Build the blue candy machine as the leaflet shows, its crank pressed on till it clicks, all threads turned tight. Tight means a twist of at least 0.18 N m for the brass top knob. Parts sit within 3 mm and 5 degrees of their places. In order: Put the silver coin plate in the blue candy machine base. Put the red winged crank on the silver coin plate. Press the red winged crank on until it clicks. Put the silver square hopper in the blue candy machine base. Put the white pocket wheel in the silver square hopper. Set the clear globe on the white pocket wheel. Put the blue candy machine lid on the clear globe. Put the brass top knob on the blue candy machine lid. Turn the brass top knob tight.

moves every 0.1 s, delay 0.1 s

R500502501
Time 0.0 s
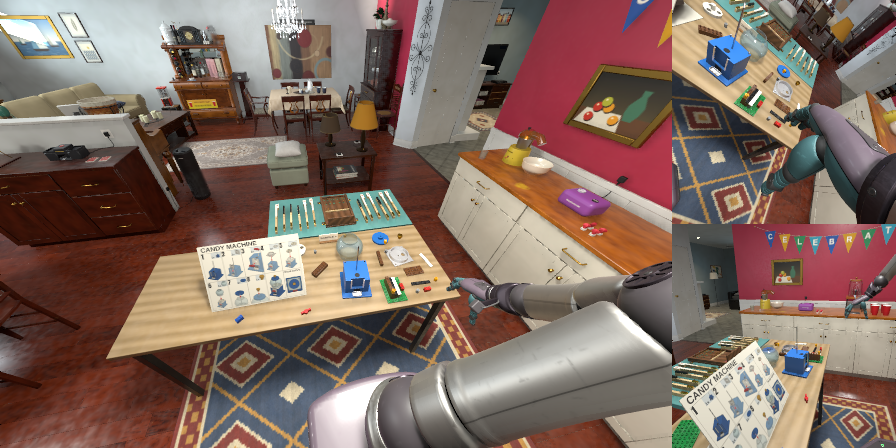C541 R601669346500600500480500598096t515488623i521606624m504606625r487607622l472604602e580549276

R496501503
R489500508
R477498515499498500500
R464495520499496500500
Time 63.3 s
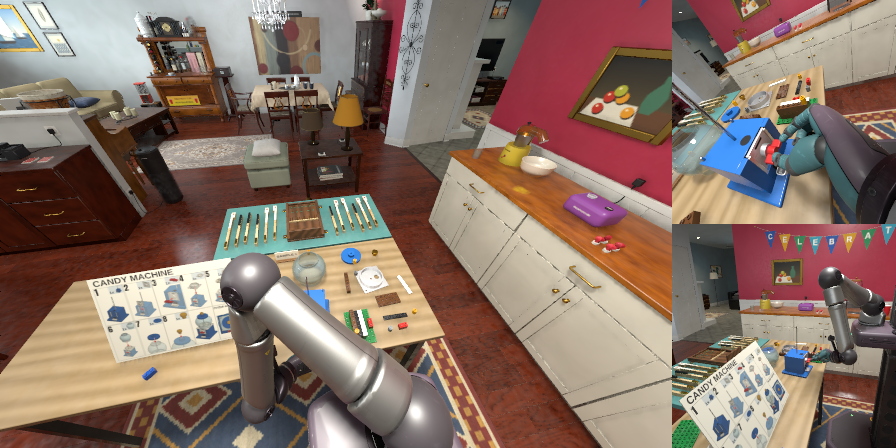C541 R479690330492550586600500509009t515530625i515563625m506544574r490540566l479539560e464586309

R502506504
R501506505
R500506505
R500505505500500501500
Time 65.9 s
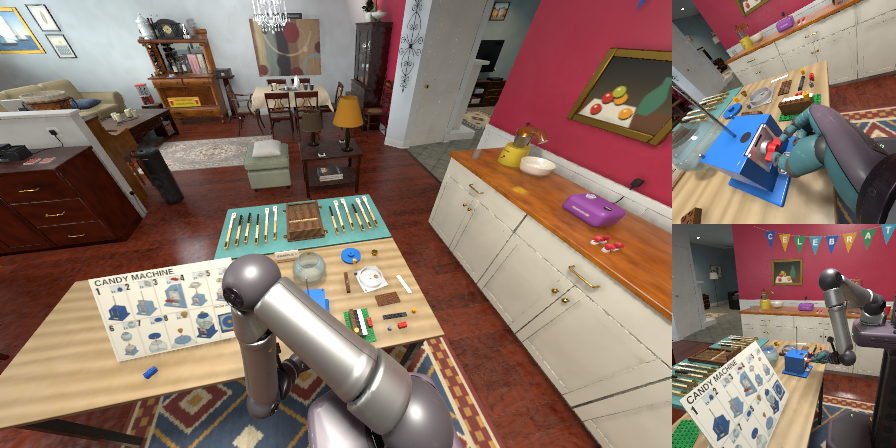C541 R479692334489549586599502512009t516530624i515563625m506544574r490540566l479539560e463588312

Rt495505500
hold
hold
Rt494505499
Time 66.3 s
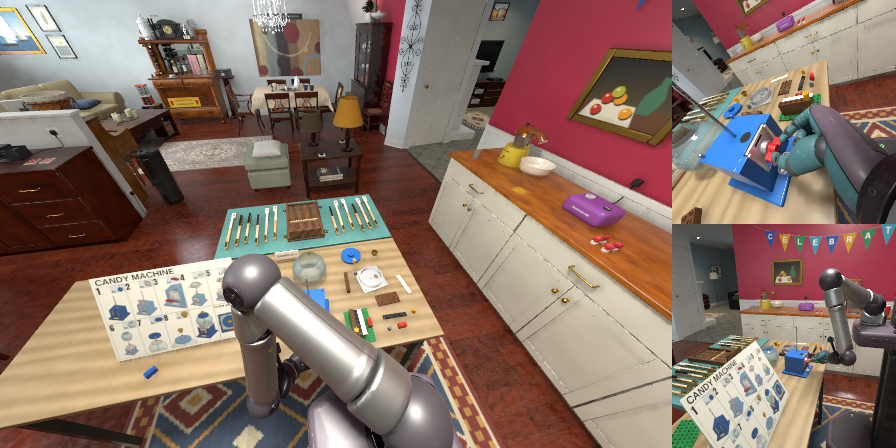C541 R479692334489549586599502512009t516530625i515563625m506544574r490540566l479539560e463588312

hold
Rt494505498i499503501
hold
hold
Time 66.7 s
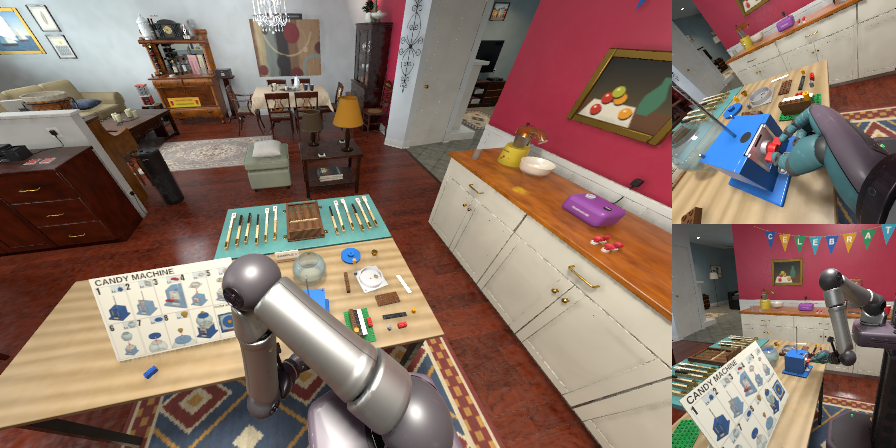C541 R479692334489549586599502512009t516530625i515563625m506544574r490540566l479539560e463588312

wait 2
R499505508i498503501
R500498501t493506498
R500495498t494506499
R501494496
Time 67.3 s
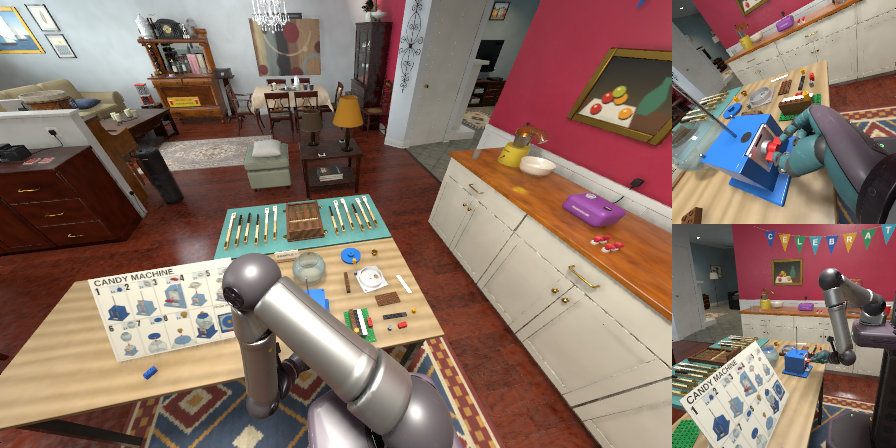C541 R479691333489550586599502512006t512533623i515564626m506544574r490540566l479539560e464586310

Rt499500500
R501498496t504496501i500499499
R501500497t505495501i500498499
hold
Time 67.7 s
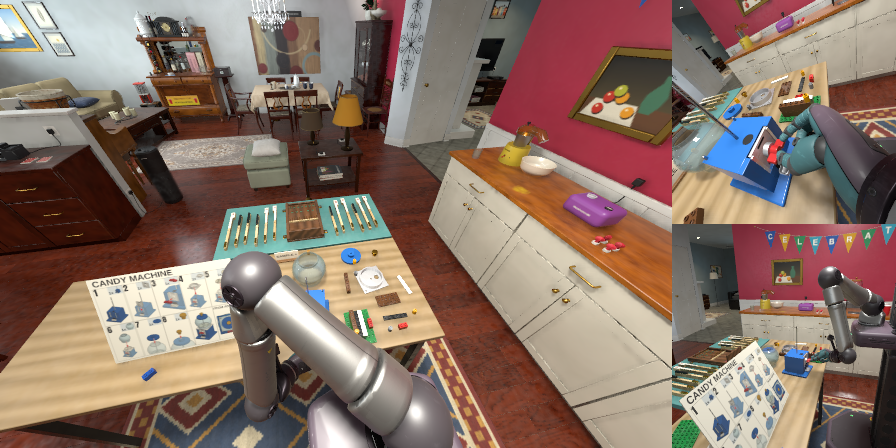C541 R479690331489550586599502512005t510534623i515565626m506544574r490540566l479539560e465585309

Ri500499500
Rt501499500
R501501499500501499500
R501501497500502498500
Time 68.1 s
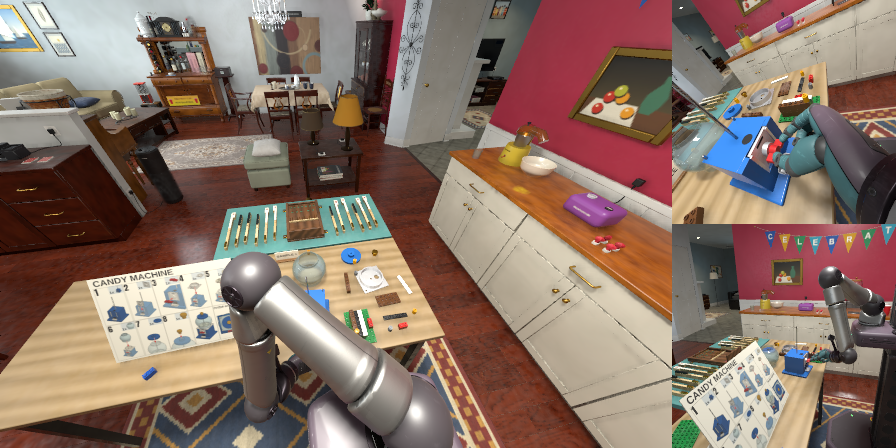C541 R479690331489550586599502512008t515530624i515563626m506544574r490540566l479539560e464585309

R501501496500503498500
hold
hold
hold
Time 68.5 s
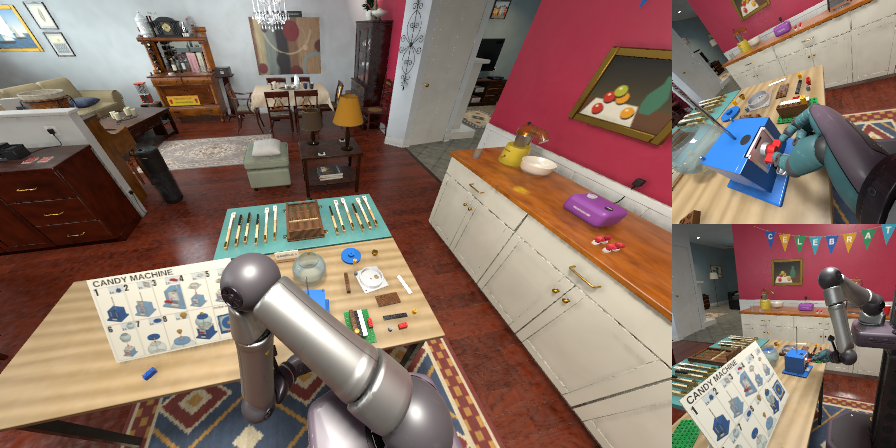C541 R479690330492550586600500509009t515530624i515563626m506544574r490540566l479539560e464586309

hold
R502502501
R502503503501500501500
R501505505
R501506505
R500506505
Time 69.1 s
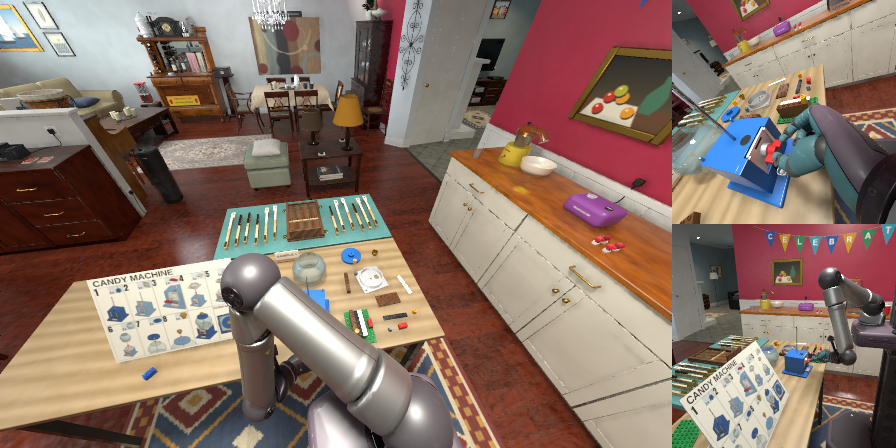C541 R479691331492550586600501509009t515530624i515563626m506544574r490540566l479539560e464586309

R501505504
R501504503
hold
hold
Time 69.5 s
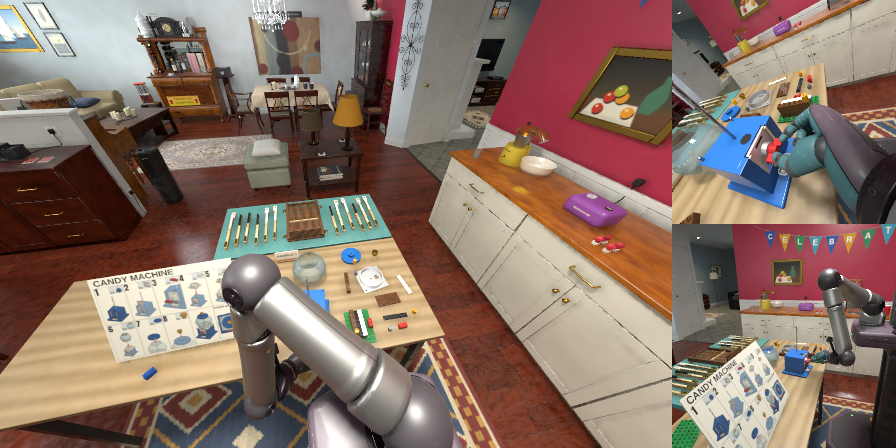C541 R479692333492549587600501509009t515530624i515563626m506544574r490540566l479539560e464587310

R500505505
R500506507
R499508509
R499509510
R499509510t499501501i499501500
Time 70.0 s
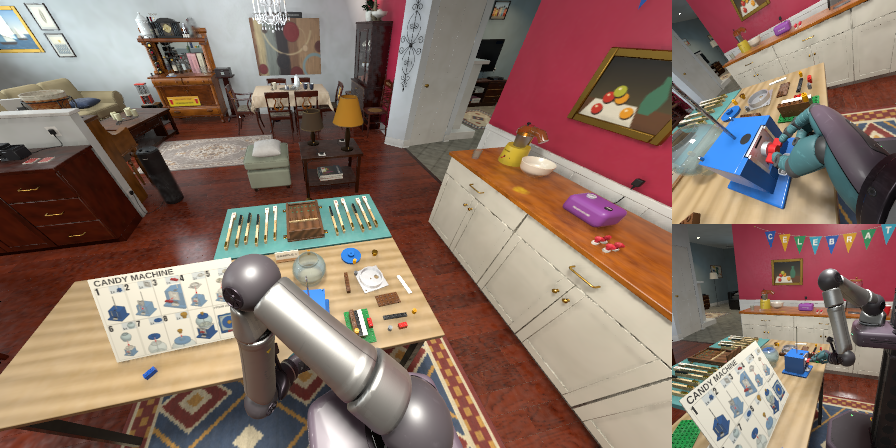C541 R479692333492549587600501509009t516530624i516563625m506544574r490540566l479539560e463588311

Rt498501501
hold
hold
Rt497500500
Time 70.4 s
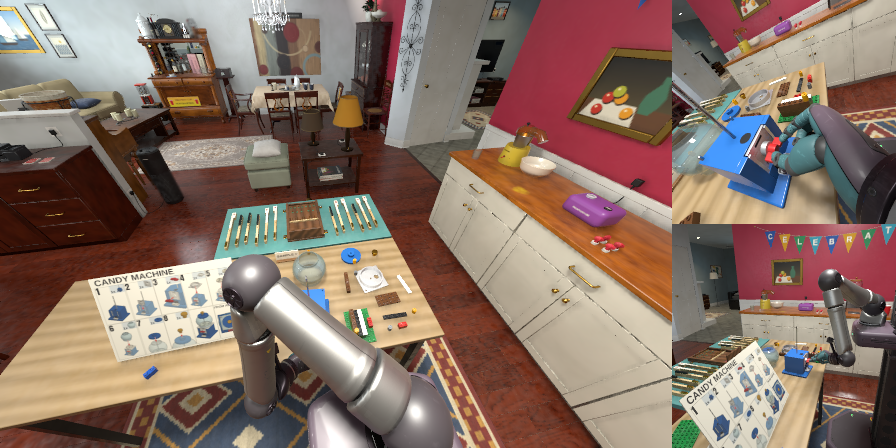C541 R479692334492549587600501509008t516531625i515563625m506544574r490540566l479539560e463588311

hold
R500509511
R500510512t497500500
R500511513
hold
R499511513t496501500
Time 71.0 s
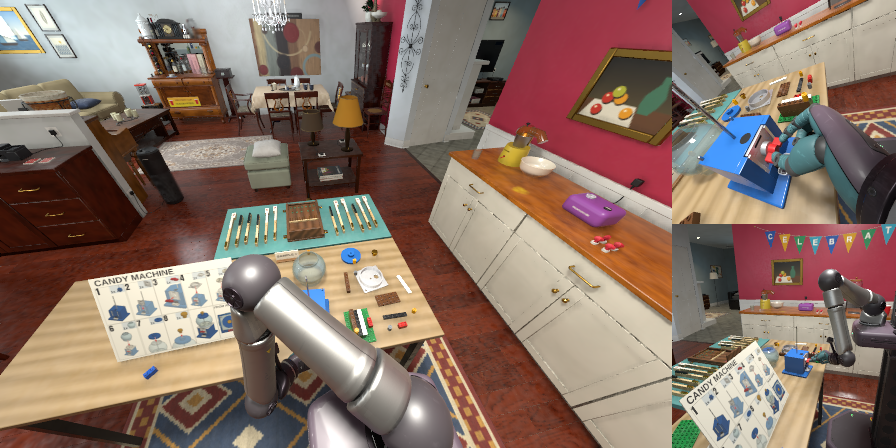C541 R479692334492549587600501509009t516530625i516563625m506544574r490540566l479539560e463588312

hold
hold
Ri498501501
R499511514t495501499
Ri498502501
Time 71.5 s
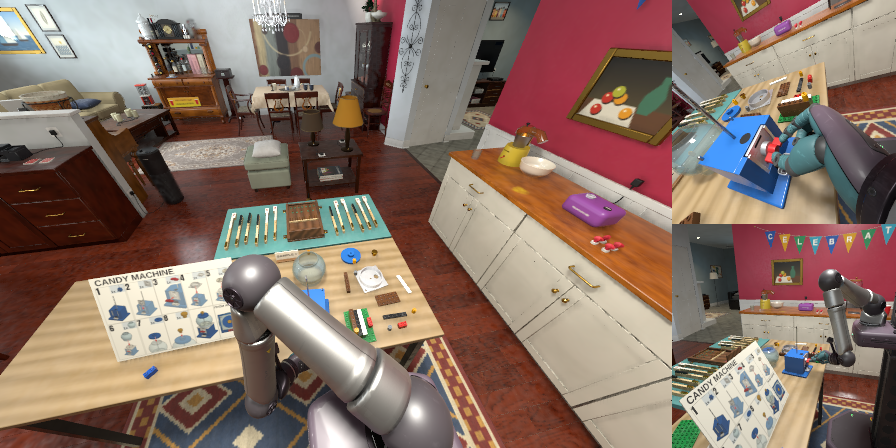C541 R479692334492549587600501509009t516530625i515563625m506544574r490540566l479539560e463588312

hold
hold
Rt495502500
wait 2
R499512515
R499513515t494502500
Ri498503501
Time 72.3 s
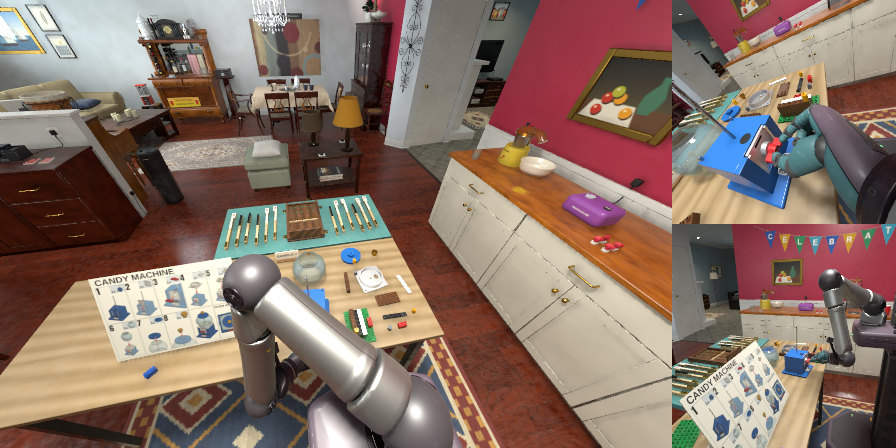C541 R479692334492549587600501509009t516530624i515563625m506544574r490540566l479539560e463588312

hold
R499513516
Rt494502500
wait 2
R499505508t493502500
R500497501
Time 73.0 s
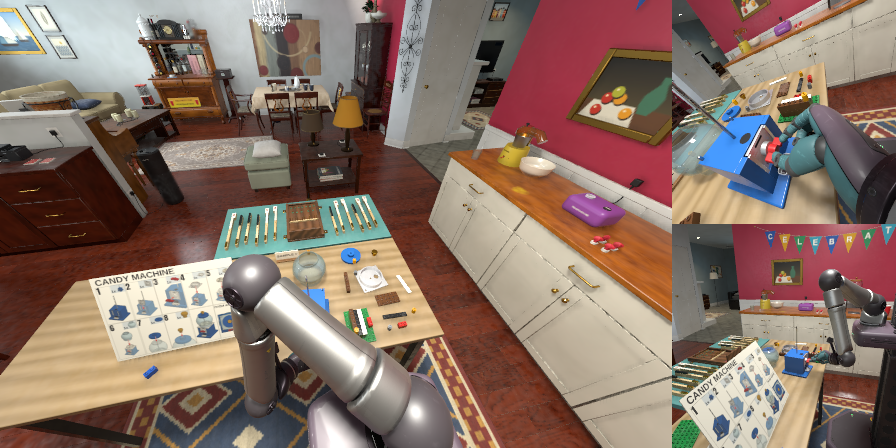C541 R479692335492549587600501509008t516530624i515563625m506544574r490540566l479539560e463588312

R500494497
R501494495
Rt499500500
Rt504499500i500499499
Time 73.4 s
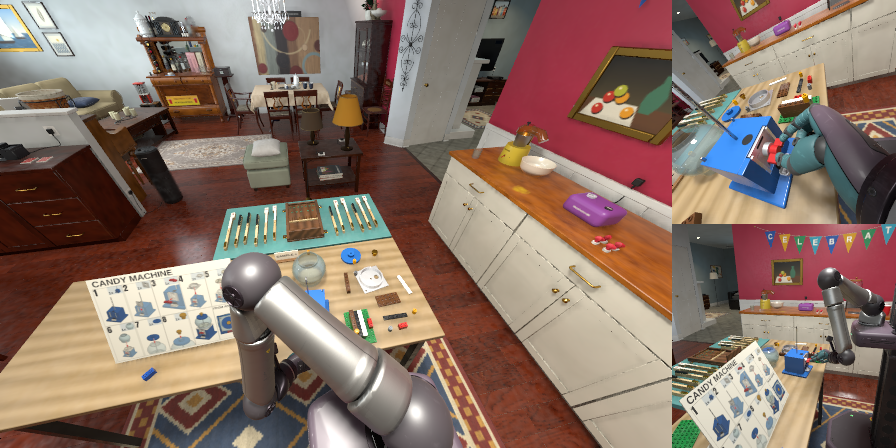C541 R479690332492550586600501509008t509532624i515565626m506544574r490540566l479539560e464586309

Rt505498500i500498499
Rt505498500
Ri500499500
hold
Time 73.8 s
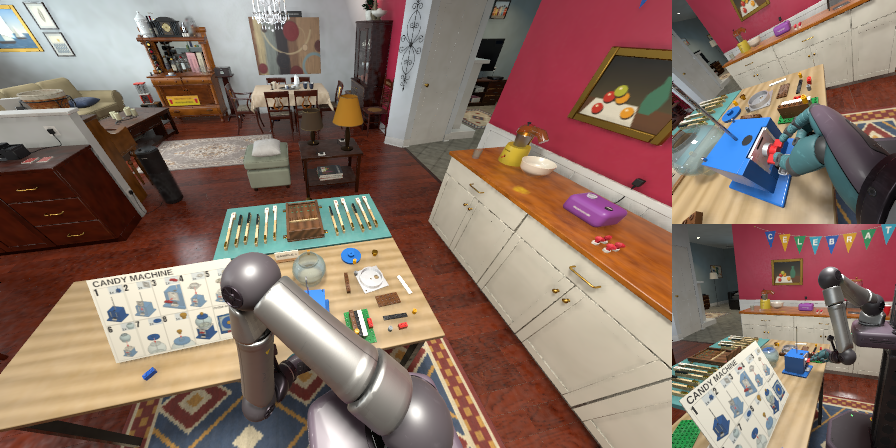C541 R479690331492549587600501509009t514530624i515564625m506544574r490540566l479539560e464586309

hold
R502503500500500499500
R502505501
R501506503
R500507505
R500507506
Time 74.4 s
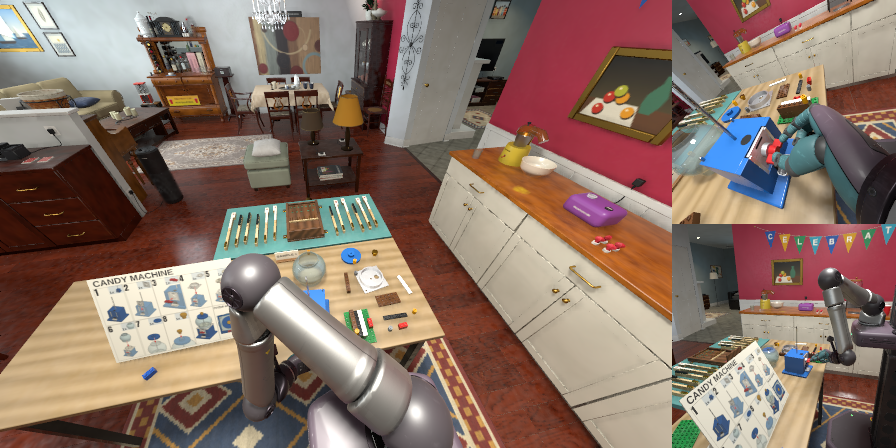C541 R479691332492550586600500509009t515530624i515563626m506544574r490540566l479539560e464587309

R500507506
R500508508
R500510510
R500512512
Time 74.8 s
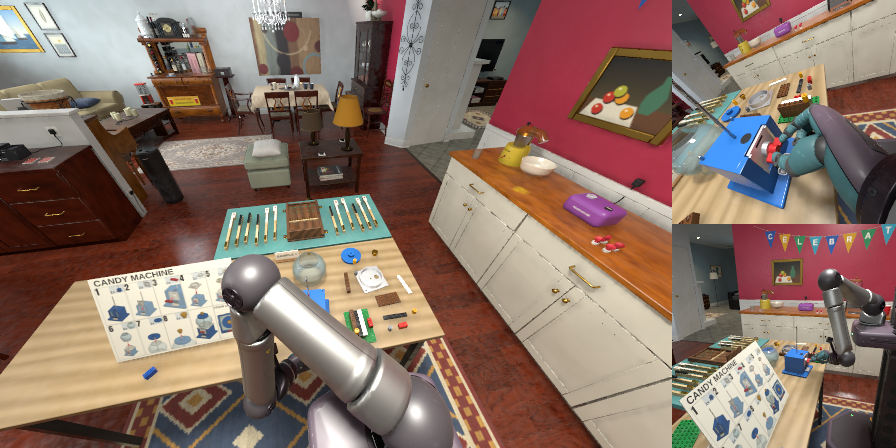C541 R479692333493549587600500509009t516530624i515563625m506544574r490540566l479539560e463588311

R499512513t498501500
R499511513i499501500
hold
Rt497502500i499501500
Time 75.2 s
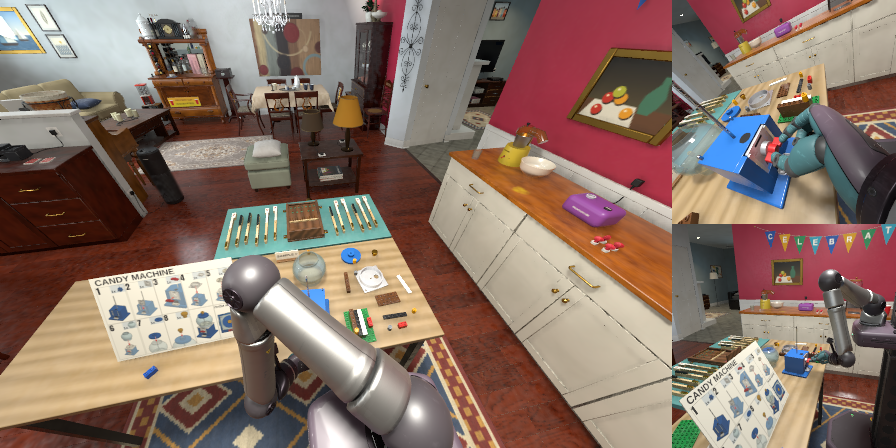C541 R479692334492549587600500509009t517529624i516563625m506544574r490540566l479539560e463589312

hold
Rt496502500
Ri498501501
R499512515
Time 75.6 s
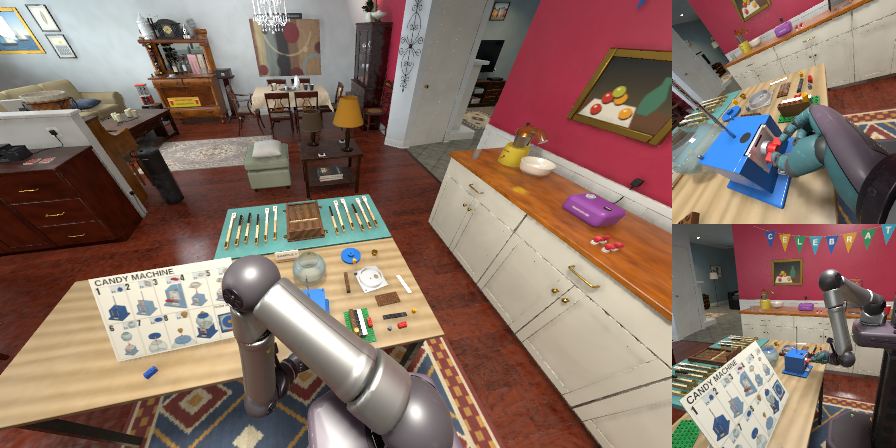C541 R479692334492549587600500509009t517530624i516563625m506544574r490540566l479539560e463589312

R499512517499501500500t495502500
hold
R499513517t495503500
Ri498502501
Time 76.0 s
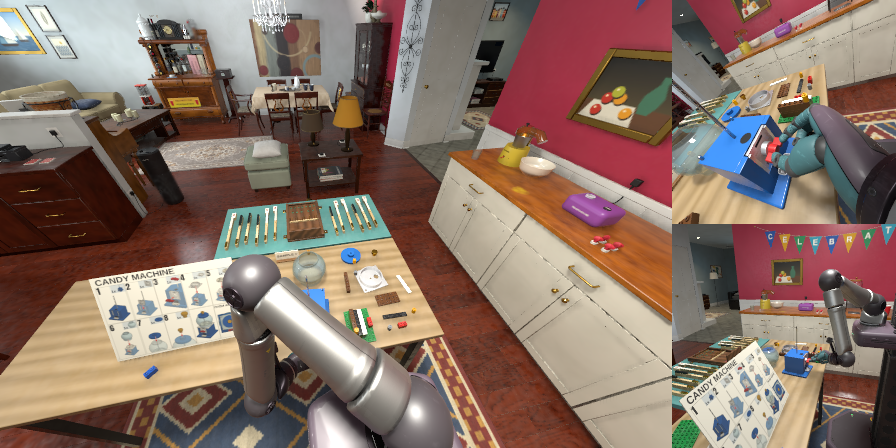C541 R479692335493549587600499509009t516529624i515563625m506544574r490540566l479539560e463589313

hold
hold
Rt495503499
R499513517
R499512518t494503499
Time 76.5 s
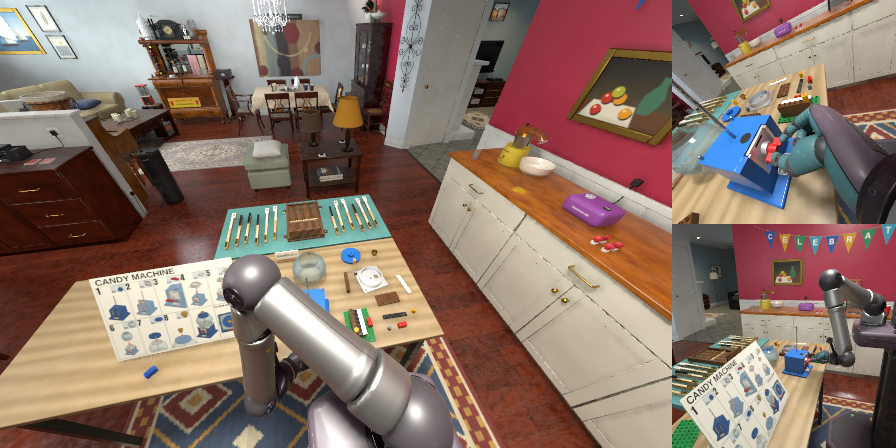C541 R479692335493549587600499509009t516530624i515563625m506544574r490540566l479539560e463588313

hold
Rt494504500
hold
Ri498502501
